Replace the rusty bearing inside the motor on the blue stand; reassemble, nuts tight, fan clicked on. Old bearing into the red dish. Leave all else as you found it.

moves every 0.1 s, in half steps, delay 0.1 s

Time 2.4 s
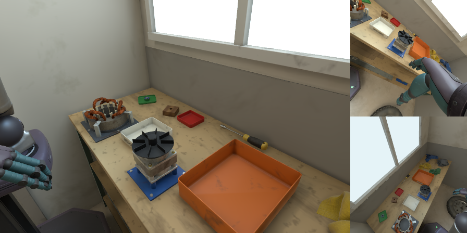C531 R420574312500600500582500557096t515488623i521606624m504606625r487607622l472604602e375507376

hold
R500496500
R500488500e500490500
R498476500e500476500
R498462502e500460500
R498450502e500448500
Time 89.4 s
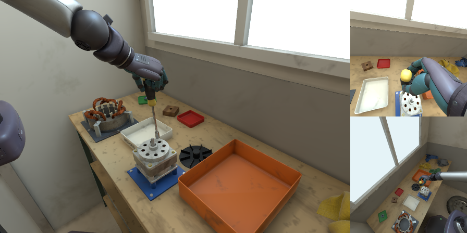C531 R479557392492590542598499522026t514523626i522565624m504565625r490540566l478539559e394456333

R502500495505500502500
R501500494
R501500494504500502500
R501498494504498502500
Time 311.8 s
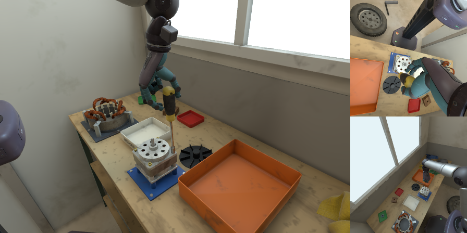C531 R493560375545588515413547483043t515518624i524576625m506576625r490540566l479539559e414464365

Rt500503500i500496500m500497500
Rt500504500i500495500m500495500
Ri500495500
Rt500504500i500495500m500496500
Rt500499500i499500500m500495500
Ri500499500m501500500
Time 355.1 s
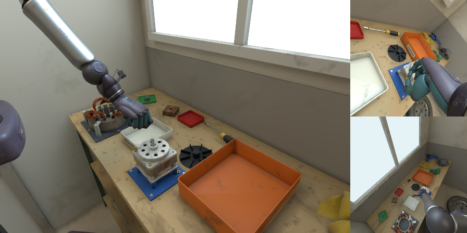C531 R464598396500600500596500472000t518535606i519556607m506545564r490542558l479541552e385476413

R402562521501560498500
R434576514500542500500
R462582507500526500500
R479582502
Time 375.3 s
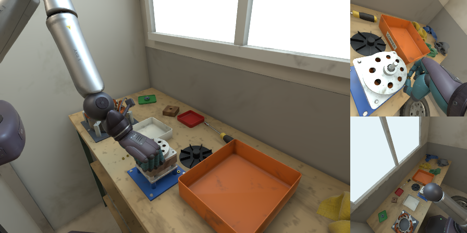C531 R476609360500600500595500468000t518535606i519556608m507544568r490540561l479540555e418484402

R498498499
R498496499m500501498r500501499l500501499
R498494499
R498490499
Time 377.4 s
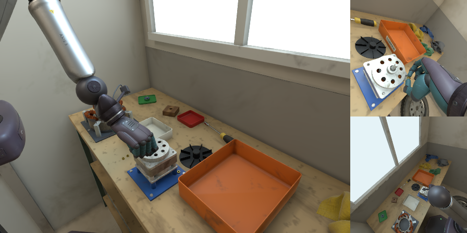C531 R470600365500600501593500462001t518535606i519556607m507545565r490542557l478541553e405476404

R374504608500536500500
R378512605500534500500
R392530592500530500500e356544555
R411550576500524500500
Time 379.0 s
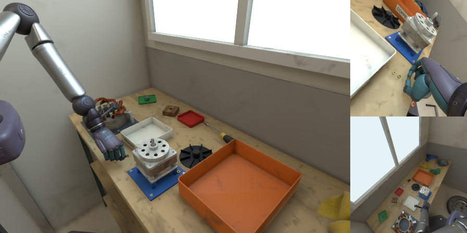C531 R438631393500600500577500436001t518535606i519556607m507545565r490542557l478541553e370509436

hold
R501512498
hold
hold
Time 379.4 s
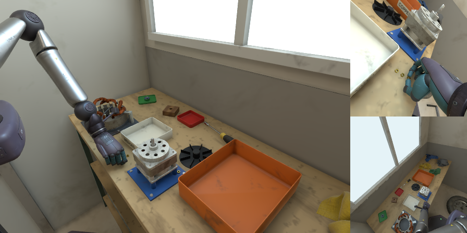C531 R438636393500600500577500436001t518535606i519556607m507545565r490542557l478541553e371514437

R499500497
hold
Ri500498500
Rt500501500i500499500
Rt500499500i500501500
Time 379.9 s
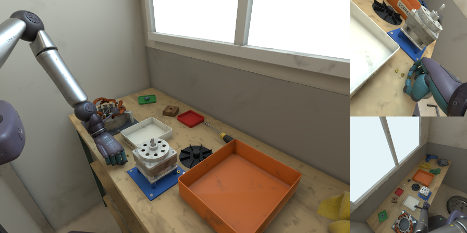C531 R438636393500600500577500436001t518535606i519556607m507545565r490542557l478541553e371514437

Rt500497500i500503500
Rt500497500i500503500
hold
Rt500500499i500502500
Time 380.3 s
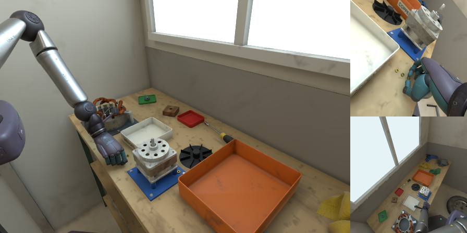C531 R438636393500600500577500436004t518532606i519558607m507545565r490542557l478541553e371514437

Rt500501500
R501496498
R501472498i499501500
R501440498i499502501
R499398497m500499505r500500503l500500502
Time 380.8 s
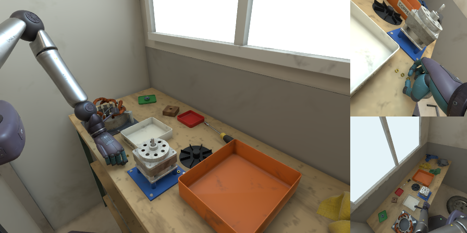C531 R438636393500600500577500436005t518532606i519560607m507545565r490542557l478541553e371513437

R499364497m500499507r500500504
R502342496m500499507r500499504l501498504
R504332495500494500500m500500505r500500503
R525336487500470500500r500500502l500500503
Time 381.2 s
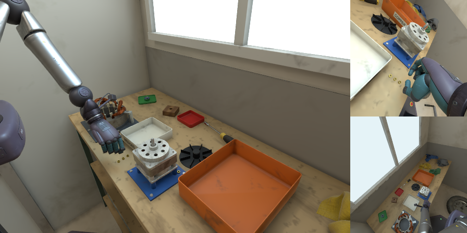C531 R439618393500600500577500436005t518533606i518561608m507544571r490542561l478541555e367496431

R549350480500444500500r500500502l500500502
R575388470500416500500r500500502l500500502
R594428463500398500500e618398387
R603462461501386498500m499500501r500499501e651430400
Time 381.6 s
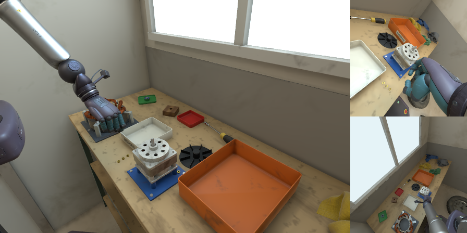C531 R444595392499600500589501454005t518533606i518561608m507544573r490542564l478540558e365475415

R604482464501382498500r500499501l500500501e663462412
R603492466503380499500e664488419
R606496465502374501500r500499501e667512427
R612498461502368501500e671536433
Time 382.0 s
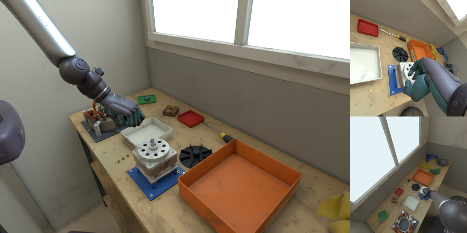C531 R460590386500600499599500512005t518533606i518561608m506544574r490541565l478539559e388466400

R617500455502362501500e674560441
R619504451501358503500
R617510450501360503500
R610518451500368504500
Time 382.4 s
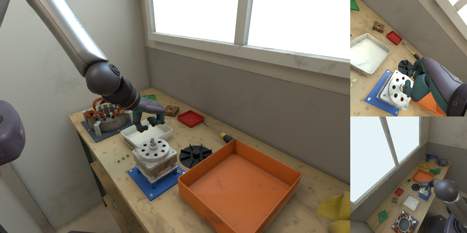C531 R479590382501600500569500573005t518533606i518561608m506544574r490540566l478539560e413473391

R582540460501398503500
R550558472501434503500
R522570486
R507568494500486500500
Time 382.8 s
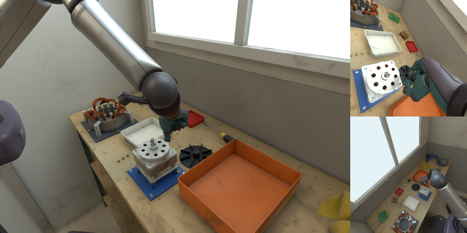C531 R493594375499600500516501599005t518533606i518561608m506544574r490540566l478539560e434488384

R503550499
hold
hold
hold
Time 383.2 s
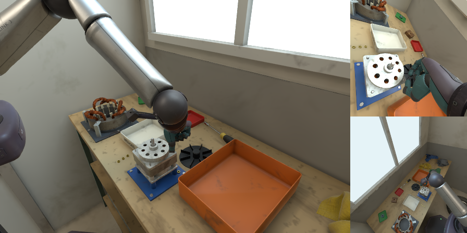C531 R494603375499600500510501599005t518533606i518561608m506544574r490540566l478539560e439495382

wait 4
R496498500
hold
hold
hold
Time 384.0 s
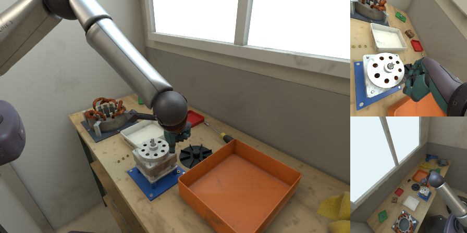C531 R494604375499600499510501599005t518533606i518561608m506544574r490540566l478539560e439495383

hold
R498514499501500498500
R499526497
R499534497
R499532497
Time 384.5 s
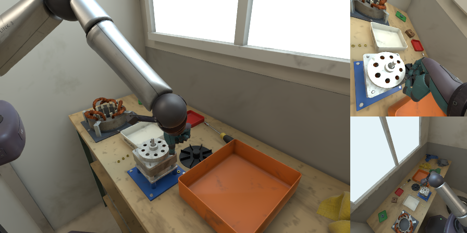C531 R494606375500600500511500599005t518533606i518561608m506544574r490540566l478539560e439496383

hold
hold
hold
hold
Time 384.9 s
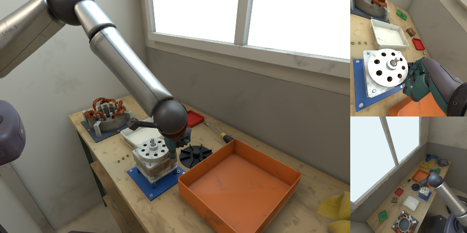C531 R494609375500600500510500599005t518533606i518561608m506544574r490540566l478539560e441498382

R498500499
hold
Rt500505500i500495500
hold
Ri500495500
Ri501495500
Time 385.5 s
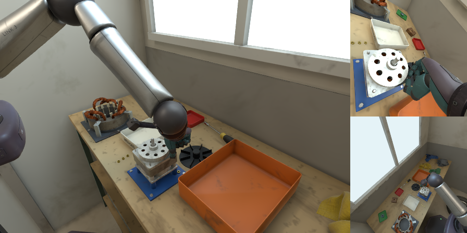C531 R494609375500600500510500599000t518537606i518558608m506544574r490540566l478539560e441499382

Ri501495500
Rt500501500i501495499
Rt500502500i500500499
Rt500500499i500498498
Rt500502498i500496498m500500497r500500497l501500497
hold
Ri501495498m500500497r500500497
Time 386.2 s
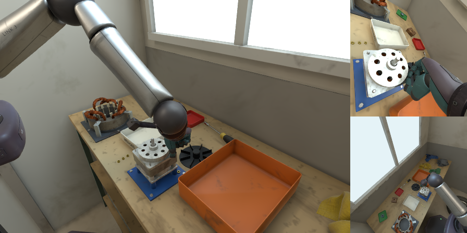C531 R494609375500600500510500599000t518538606i519555608m506544574r490540565l478539559e441499382

Rm500500497r500500497l500500498
Rm500500497r500500497l500500498
Rm500500497l500500498
Rm500500497r500501497l501501498
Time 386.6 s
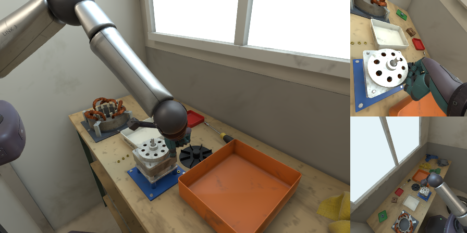C531 R494609375500600500510500599000t518538605i519554608m506544569r490540561l479540555e441499382

Rm500500497l500501498
Rm500500497l500501498
R496498498m500501498r499501499
R496496498
R496494498r500501499
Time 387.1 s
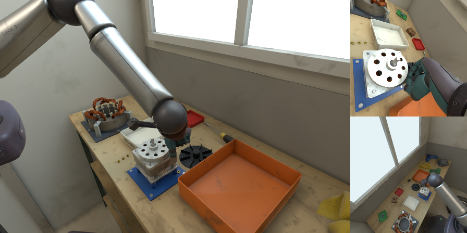C531 R494609375500600500510500599000t517538605i519554608m506544565r490541558l479541553e441498382

R499490497r500501499
R499484497
R499478497
R499474497t501502499i501495497
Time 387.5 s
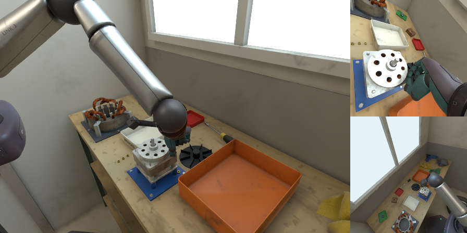C531 R494608375500600500510500599000t518539605i519553608m506545565r490542557l478541553e440498382

R498474499
R497476501t500502500
Ri500498499
hold
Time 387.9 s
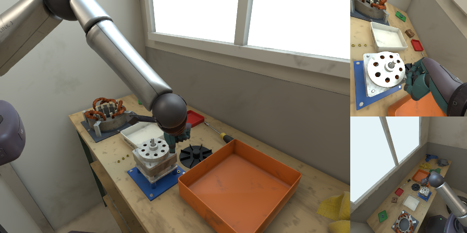C531 R494604375500600500511500599000t518539605i520551607m506545565r490542557l478541552e439496382

Ri500497499
hold
Rt500501500i500499500
R498496499t500498500i499503500m500500502r500500502l500500502
Rt500495501i499508500m500497505r500498506l500499504
Rt500493502i499510500m500499505r500499505l501498504
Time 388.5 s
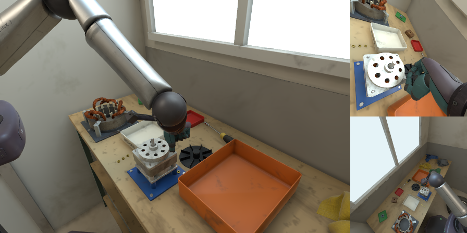C531 R494604375500600500510500599000t517539605i519552608m506545565r490542558l478541553e439495382

Rt500495501l501499505
Rt500497500m500500502r500500502
R498498499m500500502r500500502l500500502
Rm500500502r500500502l500500501
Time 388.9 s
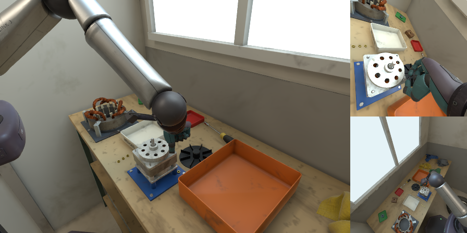C531 R494603375500600500510500599005t517532606i518561608m506543570r490541564l479539559e439495382

Rm500500502r500500502
R498494499m500500502
R498480499m500500502r500499501
R498466499
R498458499m500501501
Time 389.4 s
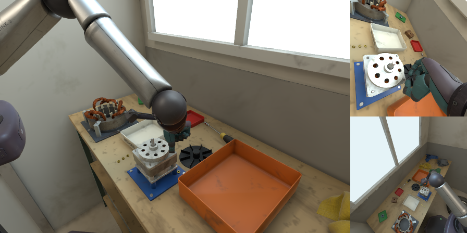C531 R494602375500600500510500599005t517532606i518562608m506543573r490540566l479539559e438495382

R498460499
R498472499
R498482499
hold
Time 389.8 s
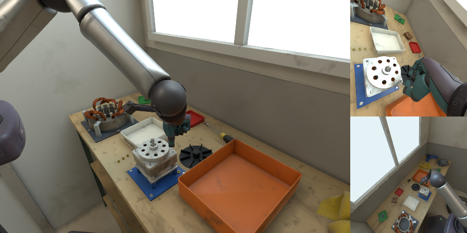C531 R494597375500600500510500599006t517532606i518562608m506544574r490540566l479539559e436491383

hold
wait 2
Rt507503502i499505503m500500502
Rt528516502i498523511m499502519r500498508l500499503
Rt543533493i502558505m497536549r497516541l498503522
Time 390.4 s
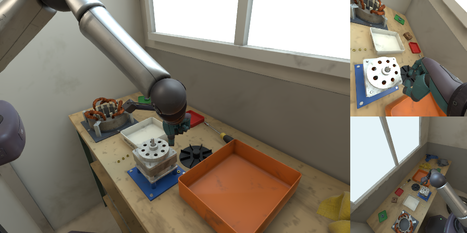C531 R494596375500600500510500599006t519533607i518563608m506544574r490540566l479539559e436491383

Rt540548479i506570489m497589539r493563553l491529543
Rt518554467i509551483m499606505r493596527l483574530
Rt495543471i508522486r495590490l483579504
Rt491524482i504507493l488553483
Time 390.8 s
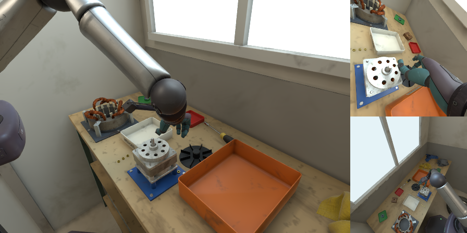C531 R494596375500600500510500599035t569579591i522634606m503623623r484595622l473568604e436491383

Rt493508495i500497503m501503496r500514489
Rt498491507i493471520m499469519r500489508l500501499
Rt492476514i491437528m500423517r503445521l502477514
Rt481462512i493421518m501401480r506408496l511434509
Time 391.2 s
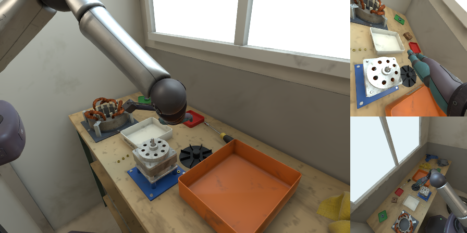C531 R494596375500600500510500599022t559601576i524632608m504645610r483640602l461620588e436491383

Rt469455500i498440504m503426452r507415457l516423477
Rt473465494i500469497m502468455l513445460
Rt483480495i500492498l508482467
Rt493492498i500497499r500499492
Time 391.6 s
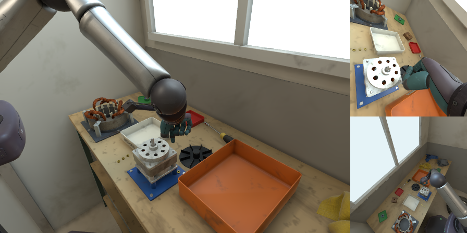C531 R494596375500600500510500599000t530554584i517554626m506545580r490540577l475540575e436491383

Rt496496498i500498500r500501495l501500495
R507496503496492509500i501496499l500500496
R518494508490482522500l500501496
R535490514479468537500
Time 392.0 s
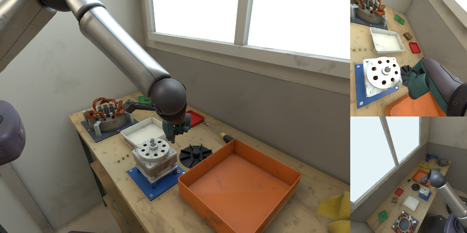C531 R494596375500600500510500600000t522545581i517551625m506544575r490540567l478538561e436491383

R548488520471458548500
R552502521463454551500
R549522522462456549500
R537554519467462540500
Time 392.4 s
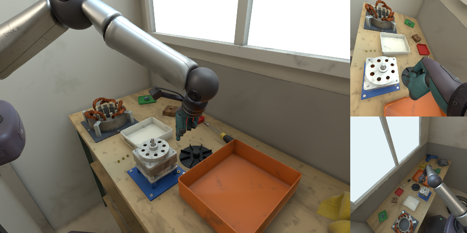C531 R500595377480597486490512599000t521545580i518548625m506544575r490541566l478539559e443503383

R523586513477474527500
R507606508
R495610502
R486600496
